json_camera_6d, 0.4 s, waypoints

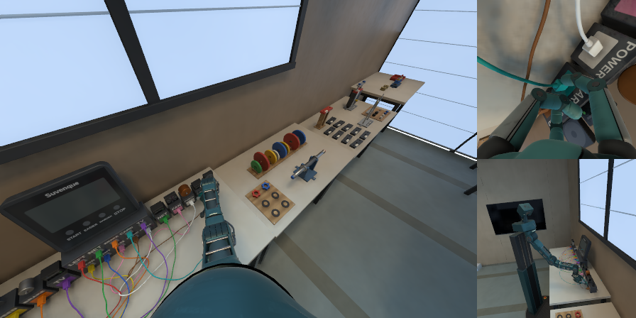R -194 225 924, -42 20 89, -52 -85 -5, 25, tips 0 30 107, 15 9 150, -13 7 149. Base. Head -8 45. Camera 848, 0 -70 -71
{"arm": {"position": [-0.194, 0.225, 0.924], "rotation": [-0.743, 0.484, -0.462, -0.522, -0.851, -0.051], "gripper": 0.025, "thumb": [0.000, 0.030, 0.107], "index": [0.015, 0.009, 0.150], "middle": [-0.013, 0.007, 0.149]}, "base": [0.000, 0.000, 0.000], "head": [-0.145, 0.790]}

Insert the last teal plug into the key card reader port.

{"arm": {"position": [-0.203, 0.218, 0.931], "rotation": [-0.739, 0.476, -0.477, -0.518, -0.854, -0.050], "gripper": 0.010, "thumb": [0.000, 0.029, 0.106], "index": [-0.006, -0.003, 0.137], "middle": [0.006, -0.004, 0.136]}, "base": [0.000, 0.000, 0.000], "head": [-0.145, 0.790]}
